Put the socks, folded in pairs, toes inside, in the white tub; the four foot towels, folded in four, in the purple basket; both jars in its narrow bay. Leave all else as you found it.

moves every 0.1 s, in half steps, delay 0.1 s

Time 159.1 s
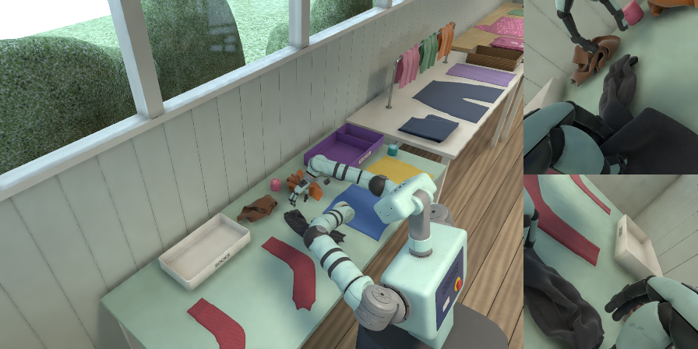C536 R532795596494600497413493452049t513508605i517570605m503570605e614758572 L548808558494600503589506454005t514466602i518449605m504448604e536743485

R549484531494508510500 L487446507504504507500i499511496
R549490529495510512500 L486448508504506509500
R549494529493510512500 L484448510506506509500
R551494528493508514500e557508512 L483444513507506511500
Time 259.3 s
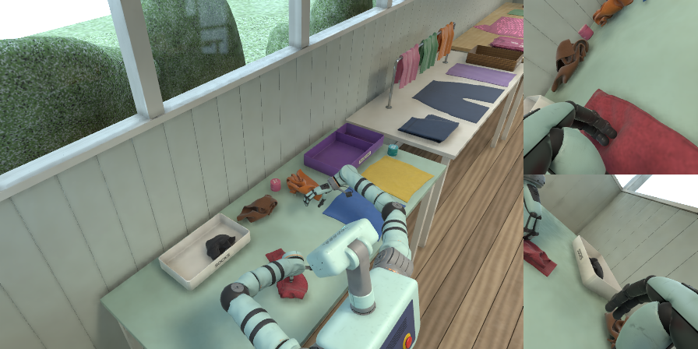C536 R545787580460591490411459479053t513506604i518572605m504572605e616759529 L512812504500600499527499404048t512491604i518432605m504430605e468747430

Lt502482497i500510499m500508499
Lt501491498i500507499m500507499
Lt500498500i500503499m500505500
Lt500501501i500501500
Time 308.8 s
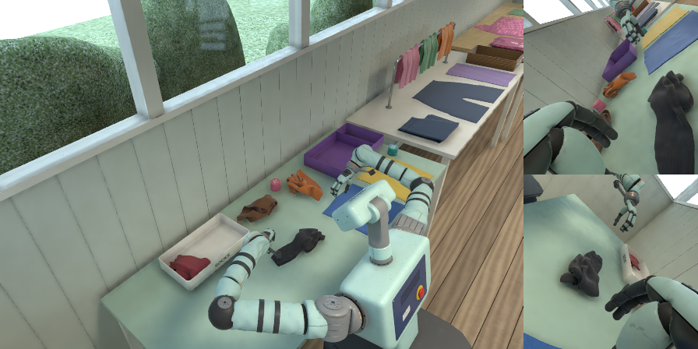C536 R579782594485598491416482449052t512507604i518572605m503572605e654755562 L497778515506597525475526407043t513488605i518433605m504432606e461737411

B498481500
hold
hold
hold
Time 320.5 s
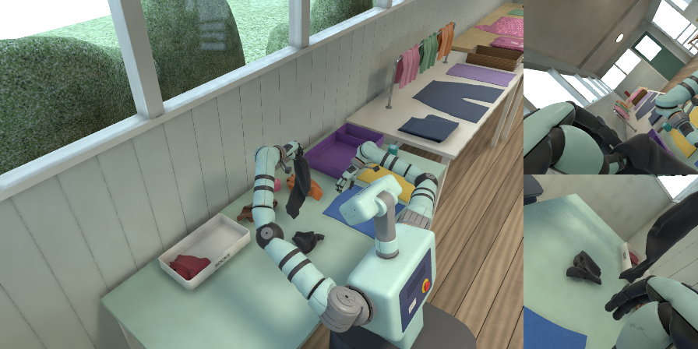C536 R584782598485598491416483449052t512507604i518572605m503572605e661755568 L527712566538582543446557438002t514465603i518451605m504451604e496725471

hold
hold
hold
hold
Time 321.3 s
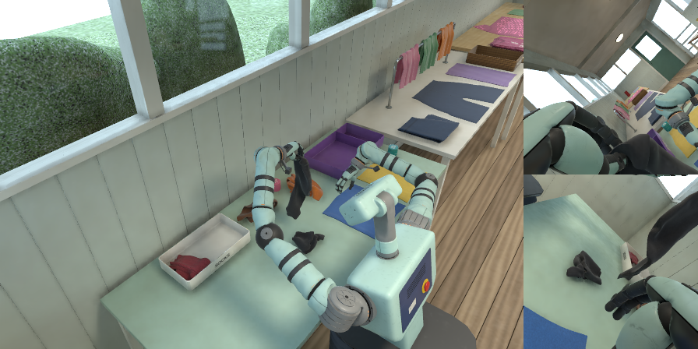C536 R584782598485598491416483449052t512507604i518572605m503572605e661755569 L527712566538582543446557438002t514465603i518451605m504451604e495725471

hold
hold
hold
hold
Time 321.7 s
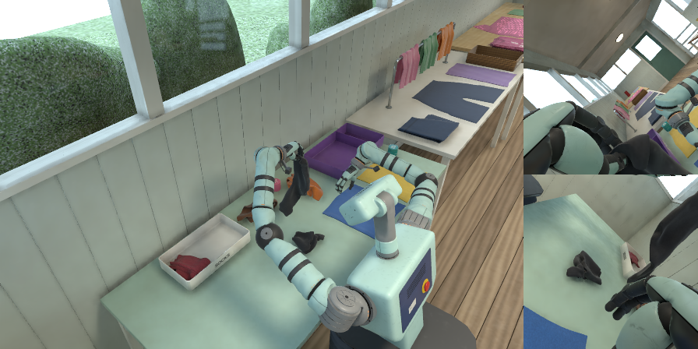C536 R584782598485598491416483449052t512507604i518572605m503572605e661755569 L527712566538582543446557438002t514465603i518451605m504451604e495725471

hold
hold
hold
hold
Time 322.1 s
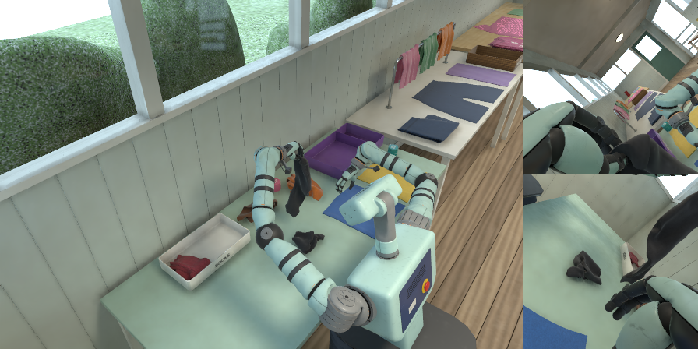C536 R584782598485598491416483449052t512507604i518572605m503572605e661755569 L527712566538582543446557438002t514465603i518451605m504451604e495725471

hold
hold
hold
hold
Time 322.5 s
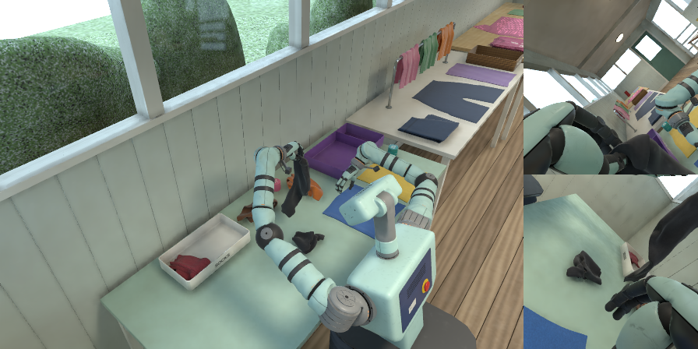C536 R584782598485598491416483449052t512507604i518572605m503572605e661755569 L527712566538582543446557438002t514465603i518451605m504451604e495725471

hold
L472504489500498500500
L445510481500496500500
L437514479502496499500
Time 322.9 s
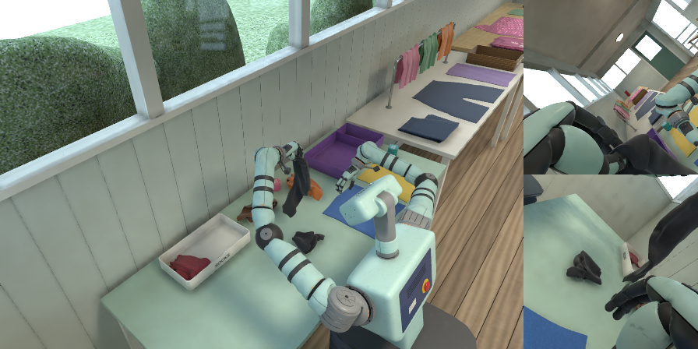C536 R584782598485598491416482449052t512507604i518572605m503572605e661755569 L524712566537582543447557438002t514465603i518451605m504451605e494725470

L441514480502496499500
L449516480500494500500
L453518479500494500500
L457520478500494500500e474510474
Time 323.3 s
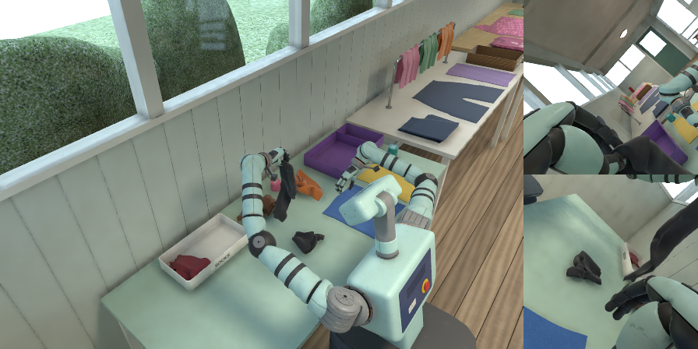C536 R584782598485598491416482449052t512507604i518572605m503572605e661755569 L511716562536582545449558436002t513465603i518451605m504451605e489729466

L461520477498494501500
L467522478499494502500
L470524479500492500500
L474526480500490500500
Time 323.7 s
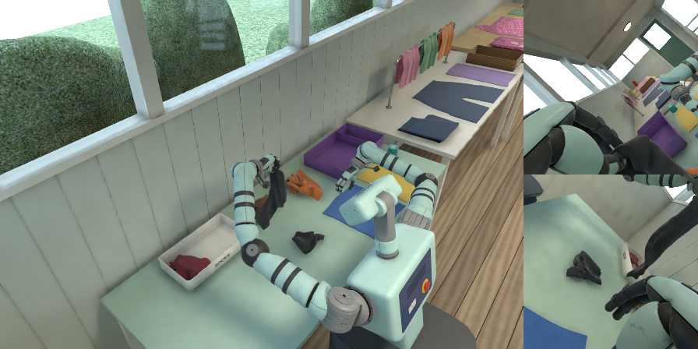C536 R584782598485598491416483449052t512507604i518572605m503572605e661755569 L502720558533582546452557433002t513465603i518451605m504451605e483732460

L477528481500492500500
L478528479500494500500
L479528476500496500500
L484528471500498500500
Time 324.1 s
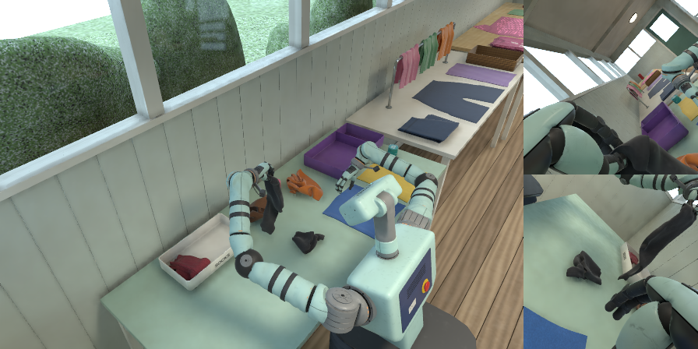C536 R584782598485598491416482449052t512507604i518572605m503572605e661755569 L496727554530582549457557430002t513465603i518451605m504451605e478737453

L489528466
L495528458
L502526452
L504528451
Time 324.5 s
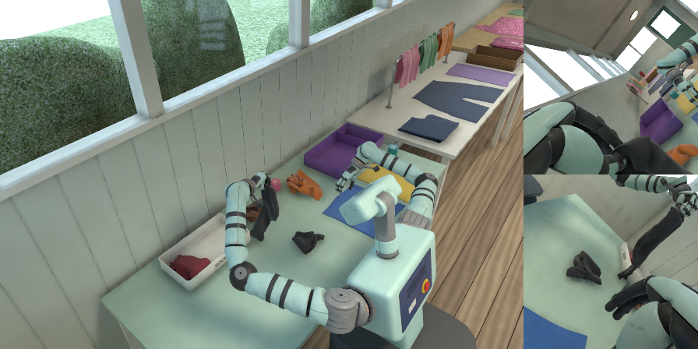C536 R584782598485598491416482449052t512507604i518572605m503572605e661755568 L494732548529582549457557430002t513465603i518451605m504451605e473742445

L502530452
L502530454
L501530456e488516454
L500532454
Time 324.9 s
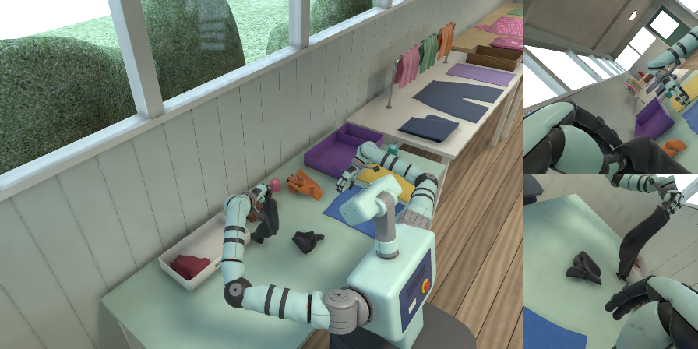C536 R584782598485598491416482449052t512507604i518572605m503572605e661755569 L494739537529582549458557430002t513465603i518451605m504451605e470748434

L502534454498504501500
L503534456498506501500
L503534456
L503536456498504501500
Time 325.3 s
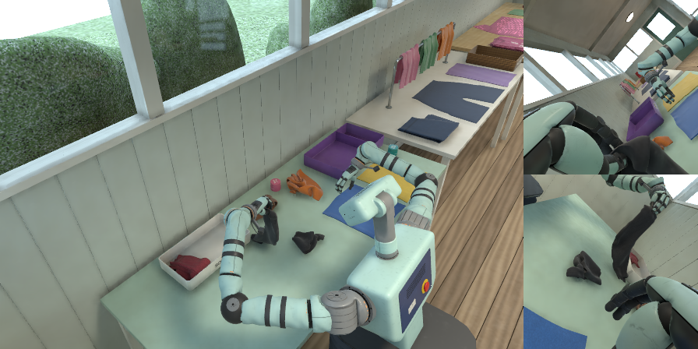C536 R583782598485598491416483449052t512507604i518572605m503572605e661755569 L494747527530582548456557430002t513465603i518451605m504451605e468752424

L503536456496506501500
L501536456496506501500
L499536457
L498536459498504501500
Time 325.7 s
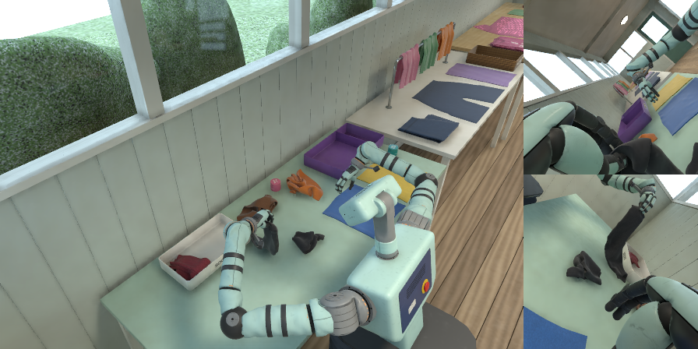C536 R583782598485598491416483449052t512507604i518572605m503572605e661755569 L495755517531583546454555431002t513465603i518451605m504451605e468756414

L496536462496506501500
L492536463497506503500
L490536463499504502500
L489536466498504501500
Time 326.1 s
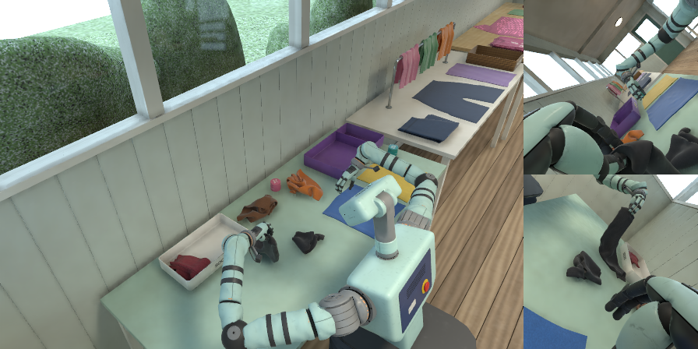C536 R583782598485598491416483449052t512507604i518572605m503572605e661755569 L493763509531584544451554432002t513465603i518451605m504451605e469760406

L485534467498504501500
L485536467496504501500e507508473
L485538467496504501500e507506473
L483538467499504502500
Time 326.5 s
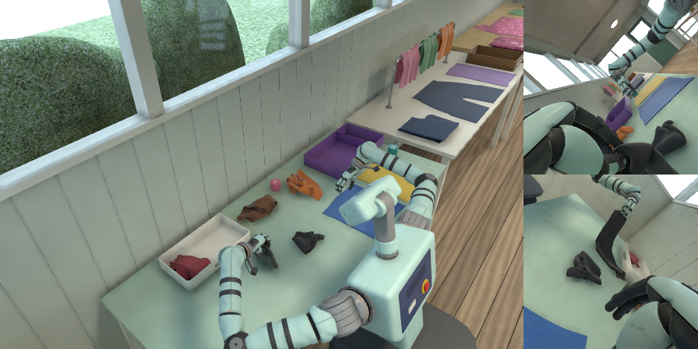C536 R583782598485598491416483449052t512507604i518572605m503572605e661755569 L490771501532585542448552432002t513465603i518451605m504451604e471764399

L483538467499506502500
L483536467
L481536468496504501500
L481536468497504503500
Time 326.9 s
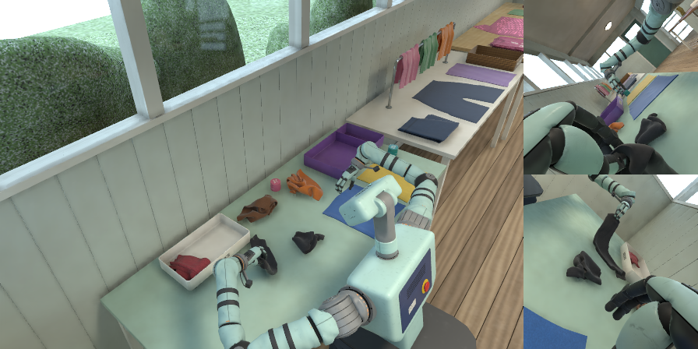C536 R583782598485598491416483449052t512507604i518572605m503572605e661755569 L487779495532586540446551433002t513465603i518451605m504451604e473767393

L481536468499504502500
L482534470497504503500
L482532472
L482532472e512522489
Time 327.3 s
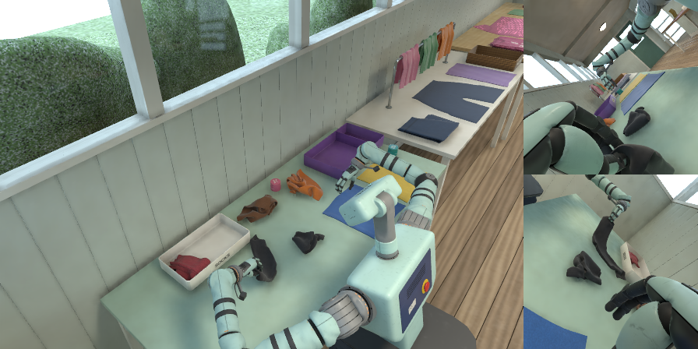C536 R583782598485598491415483449052t512507604i518572605m503572605e661755569 L482787487532587537443549434002t513465603i518451605m504451604e475769389

L483530474497502503500e510522491
L483530474e506510490
L483528475497500503500
L481526476497500503500
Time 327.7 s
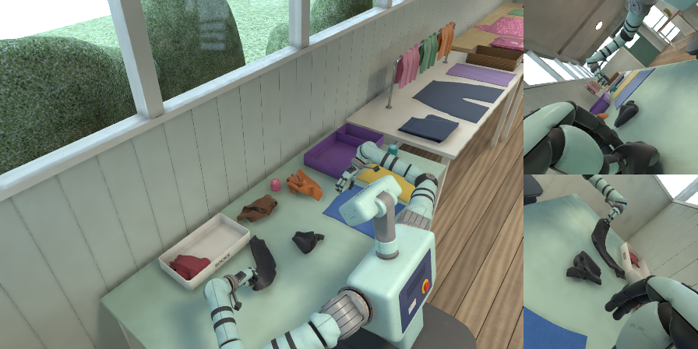C536 R583782598485598491415483449052t512507604i518572605m503572605e661755569 L478794481531588535441547434002t513465603i518451605m504451604e477772386

L481524476497500503500
L484524477497500503500
L484524477497500503500
L484524477495500503500
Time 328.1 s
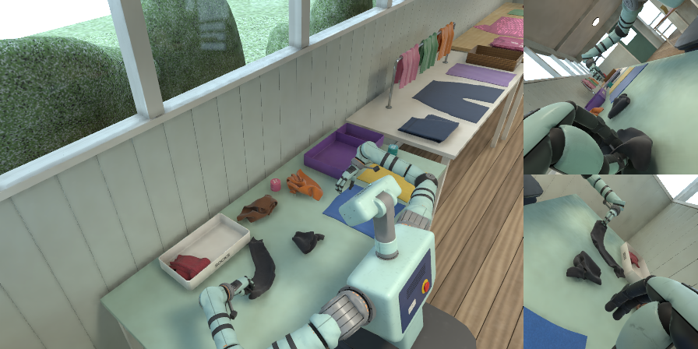C536 R583782598485598491415483449052t512507604i518572605m503572605e661755569 L473800476529590533441544433002t513465603i518451605m504451604e478773384

L484522477495500503500
L484520479497500503500
L484520479497500503500
L486520479495500505500
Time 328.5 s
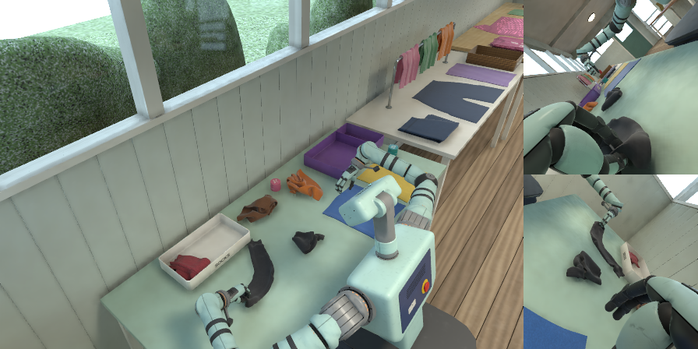C536 R583782598485598491415483449052t512507604i518572605m503572605e661755569 L469805472527591531440541431002t513465603i518451605m504451604e479773383

L487518483
L493510489499500502500
hold
L499500498
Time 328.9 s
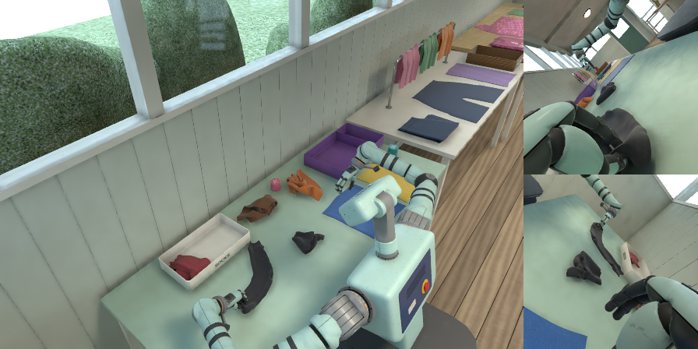C536 R583782598485598491415483449052t512507604i518572605m503572605e661755569 L466809468525592529439538431002t513465603i518451605m504451604e479773382

hold
hold
L505502488498498501500
L507504480499494502500
L506504476499494502500
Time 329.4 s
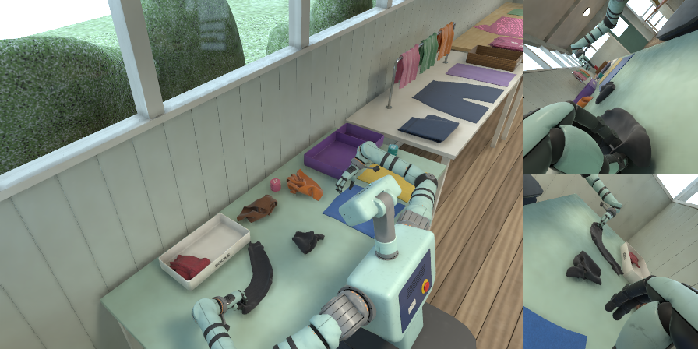C536 R583782598485598491415483449052t512507604i518572605m503572605e661755569 L466809467524593528439537430002t513465603i518451605m504451604e480773381

L507502478498494501500
L505504480498494501500
L505504480498496501500
L503504481498496501500
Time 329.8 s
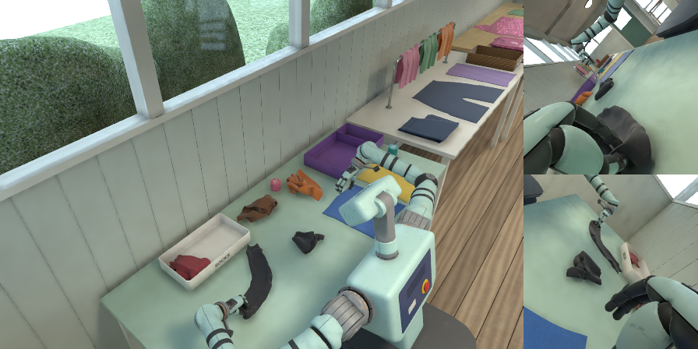C536 R583782598485598491415483449052t512507604i518572605m503572605e661755569 L467810462522594528442535426002t513465603i518451605m504451604e482771375

L504504482
L502504485500498500500
L500504485
L501502487
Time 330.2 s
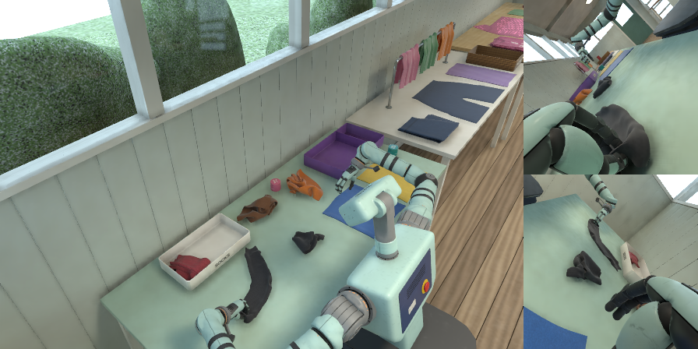C536 R583782598485598491415483449052t512507604i518572605m503572605e661755569 L468811459521594528444535425002t513465603i518451605m504451604e484769372

L501504487
L501504489t501491496i499507497m500503499
L500504492t500501499i499501499m500499500
L500504492t499510501i499495501m500495501
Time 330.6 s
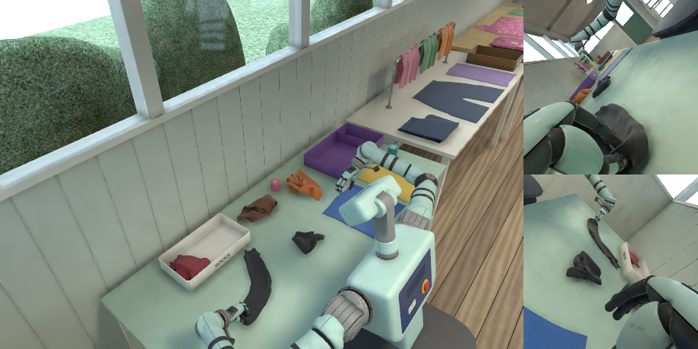C536 R583782598485598491415483449052t512507604i518572605m503572605e661755569 L468811456521594528444535425002t513465603i518451605m504451604e485769370

L497502490t499508501i500496501m500496501
L495500489499500502500t500514502i500491501m500492501
L495500487t500505501i500497500m500497500
L494500485497500503500t500508500i500493500m500493500
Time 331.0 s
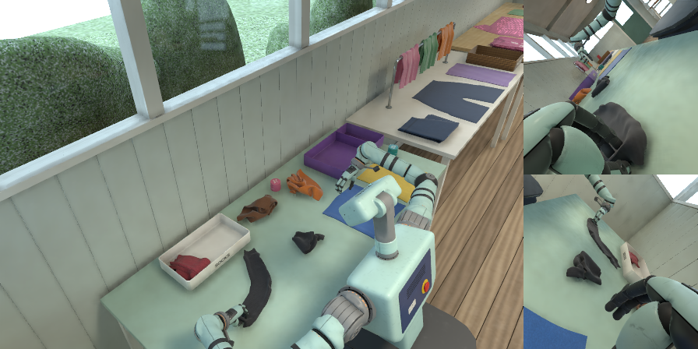C536 R583782598485598491415483449052t512507604i518572605m503572605e661755569 L467812454520594527444534424016t512475604i518446605m504446605e485768369

L492500486495500503500t500502500i500499500m500499500
L493500489493500504500t500508500i500494500m500494500
L496498493493500506500t500504500i500499500m500499500
L501486496493500506500t500509500i500493500m500493500
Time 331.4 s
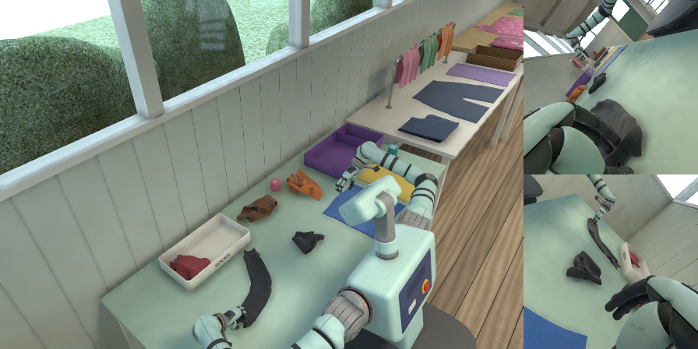C536 R583782598485598491415483449052t512507604i518572605m503572605e661755569 L465811452518595524443530423026t512480604i518441605m504441605e485766369

L501468498493500506500t500503500i500498500m500498500
L502452499493500506500t500506500i500494500m500494500
L502444501493500504500i500496500
L503446505495500503500t500503500
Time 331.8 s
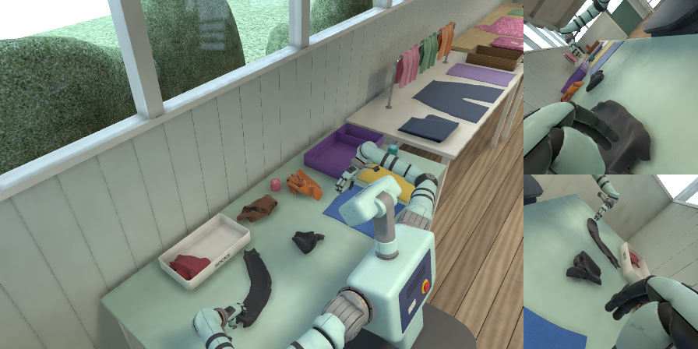C536 R583782598485598491415483449052t512507604i518572605m503572605e661755569 L465805451513597519442523422038t512486604i518436605m504436605e485760368

L506452509495500503500
L512454515495500503500m500499500
L517454525495500503500
L519454534495500503500
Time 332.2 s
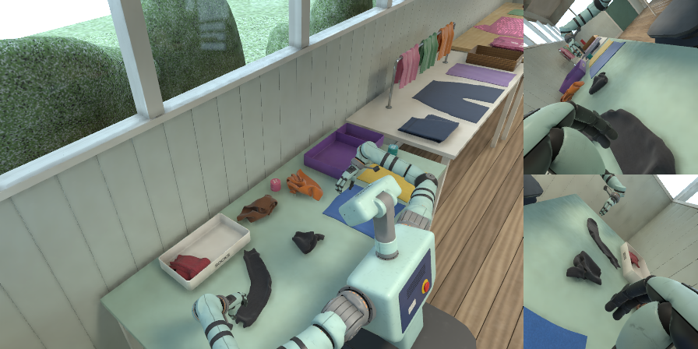C536 R583782598485598491415483449052t512507604i518572605m503572605e661755569 L466795453511598514442518421044t512489604i518433605m504433605e483752369

L523456540497500503500
L529456546499500502500
L532456552499500502500
L534458557499500502500
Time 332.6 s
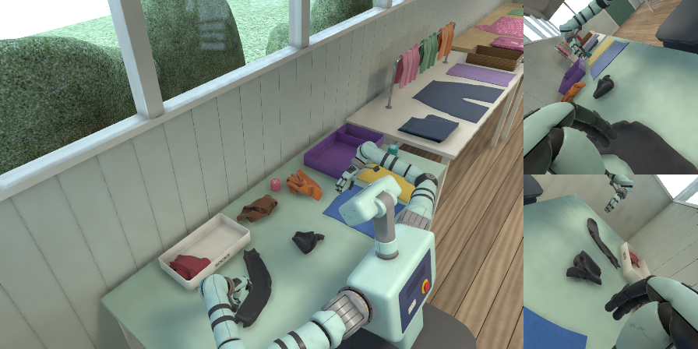C536 R583782598485598491415483449052t512507604i518572605m503572605e661755569 L471783462508599510441513420044t512489604i518433605m504432605e479750374

L534462557499500502500
L522476536
L507492511
hold
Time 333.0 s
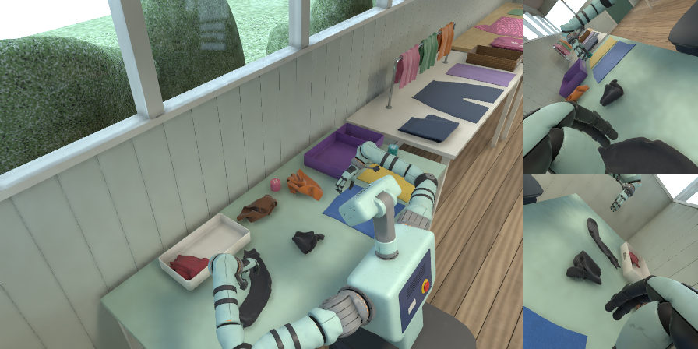C536 R583782598485598491415483449052t512507604i518572605m503572605e661755569 L477776474506599508441510420044t512489604i518433605m504432605e474751384

hold
hold
hold
L526502526500502500500
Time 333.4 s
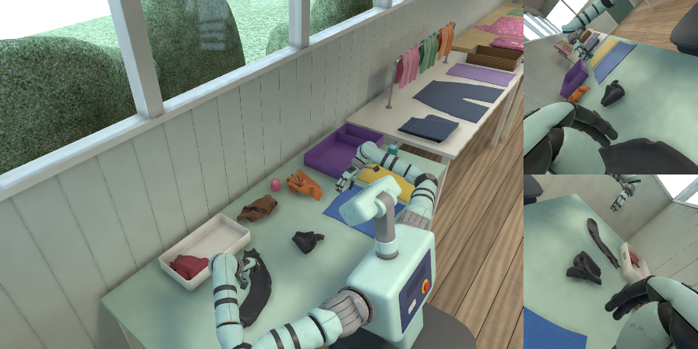C536 R583782598485598491415483449052t512507604i518572605m503572605e661755569 L477776474506599509441511420044t512489604i518433605m504432605e474751384

L549504551
L555504560500504500500
L555506560500504500500
L556506558500504500500
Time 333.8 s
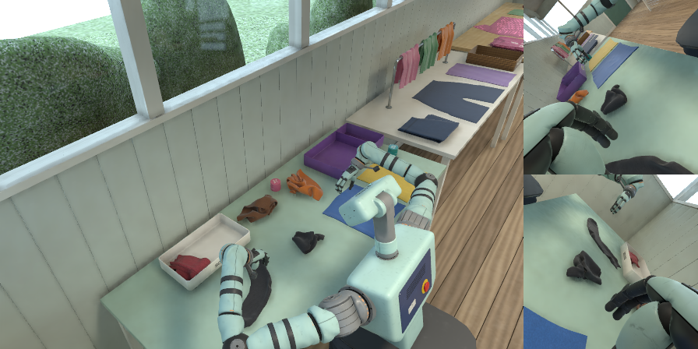C536 R583782598485598491415483449052t512507604i518572605m503572605e661755569 L487776485506599508439510421044t512489604i518433605m504432605e471754393

L554506558502504499500
L553508559
L552508557502504499500
L553508554
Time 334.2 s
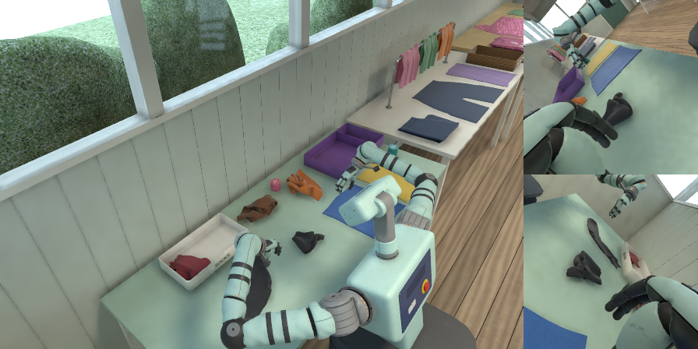C536 R583782598485598491415483449052t512507604i518572605m503572605e661755569 L498778498507599508437510423044t512489604i518433605m504432605e468758408

L552508555502502499500
L550510555502504501500
L549510553
L549510551500502500500
